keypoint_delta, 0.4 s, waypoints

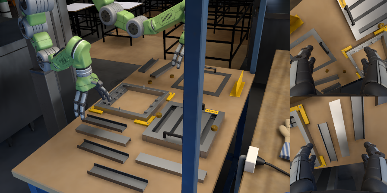R -244 573 947, 8 100 1, -63 6 -78, 126, tips 18 -74 147, 18 74 147, -18 74 147, -18 -74 147. L 182 501 1198, -1 100 -4, -87 -3 -50, 126, tips 18 74 147, 18 -74 147, -18 -74 147, -18 74 147. Base. Camera 709, -3 49 87, 100 5 0

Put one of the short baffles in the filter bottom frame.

R501498500503500489500500504t500507500i500493500m500493500r500507500 L493504500504501505500498492t500493500i500507500m500507500r500493500 B500500500
